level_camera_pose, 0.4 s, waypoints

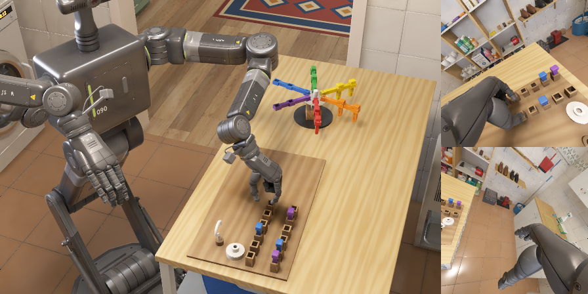R -290 974 1071, 0 100 0, 68 0 -73, 96, tips 15 -12 123, 21 106 124, 4 106 125, -13 107 122, -28 104 102. L 87 1232 1279, -6 99 -13, -95 -1 31, 17, tips 15 -24 125, 15 -69 125, 6 -43 74, -10 -40 66, -22 -39 59. Base. Camera 1352, -2 63 78, 100 3 0
R427743518500600500568500427096t500500500i500500500m500500500r500500500l500500500 L522808570494599487405499531017t500500500i500500500m500500500r500500500l500500500 B500500500

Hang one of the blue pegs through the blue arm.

R427744518500600500568500427096 L517812555494599485405499533018l501500499
